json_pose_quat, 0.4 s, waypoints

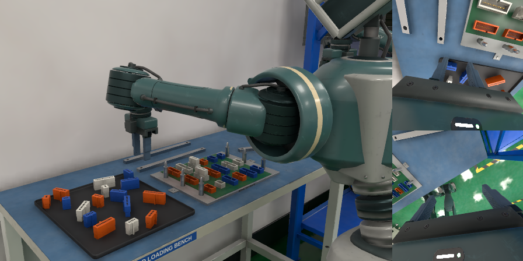R 362 -357 272, 0 0 -100, -12 -99 0, 110. L 555 278 84, 0 0 -100, -99 -16 0, 44. Base. Camera -439 720 483, 81 -52 -29, -54 -84 1
{"right": {"position": [0.362, -0.357, 0.272], "rotation": [0.001, 0.998, -0.063, -0.002], "gripper": 0.110}, "left": {"position": [0.555, 0.278, 0.084], "rotation": [0.000, -0.762, 0.648, -0.002], "gripper": 0.044}, "base": [0.000, 0.000, 0.000]}

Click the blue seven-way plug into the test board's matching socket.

{"right": {"position": [0.363, -0.357, 0.272]}, "left": {"position": [0.560, 0.321, 0.070], "rotation": [0.000, -0.760, 0.650, -0.003]}}
